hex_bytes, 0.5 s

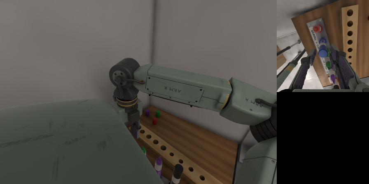R -35 389 335, 0 100 1, 82 0 57, 39. Base. Camera 1363, 0 52 85, 100 0 0

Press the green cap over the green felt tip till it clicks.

9B1B4967E800800800AC5800800800
